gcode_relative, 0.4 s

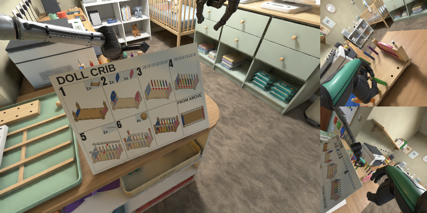R 656 -24 324, 8 29 -95, 26 92 30, 34, tips 15 22 124, 24 71 125, 6 71 125, -10 40 66, -21 39 60. L 674 288 105, 3 11 -99, -95 -30 -6, 3, tips 17 -34 106, 19 -58 108, 6 -44 66, -10 -42 59, -22 -41 53. Base. Head 11 34. Camera 170 18 457, 69 16 -71, 19 -98 -4

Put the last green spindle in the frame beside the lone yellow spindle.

T1 G91 G1 X0.0 Y0.0 Z0.0 A0.0 B0.0 C0.0 S33.5
T2 G91 G1 X-0.3 Y-0.3 Z-4.0 A0.0 B0.0 C0.0 S0.0
T2 M100 (thumb) 0.4 -1.2 -0.2
